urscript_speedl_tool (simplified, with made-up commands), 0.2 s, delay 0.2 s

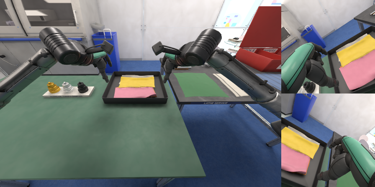R 111 216 401, -12 94 31, 1 -31 95, 57, tips 15 -2 125, 15 96 125, 6 44 74, -10 40 66, -22 39 59. L -151 212 400, 12 94 31, 0 32 -95, 56, tips 15 1 125, 15 -96 126, 6 -43 74, -10 -40 66, -21 -39 60. Base. Head 0 28. Camera 397, 0 66 75, 100 0 0

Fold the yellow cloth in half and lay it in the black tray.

right: speedl(in_tool([-0.092, -0.039, -0.074, -0.31, 0.01, -0.04]), a=5)
right: rq_move(64)
right: set_thumb([0.000, 0.000, 0.000])
right: set_index([0.000, 0.000, 0.000])
right: set_middle([0.000, 0.000, 0.000])
right: set_ring([0.000, 0.000, 0.000])
right: set_little([0.000, 0.000, 0.000])
left: speedl(in_tool([-0.041, 0.034, -0.066, 0.25, -0.03, 0.03]), a=5)
left: rq_move(65)
left: set_thumb([0.000, 0.000, 0.000])
left: set_index([0.000, 0.000, 0.000])
left: set_middle([0.000, 0.000, 0.000])
left: set_ring([0.000, 0.000, 0.000])
left: set_little([0.000, 0.000, 0.000])
set_base([0.000, 0.000, 0.00])
set_head([0.00, 0.00])
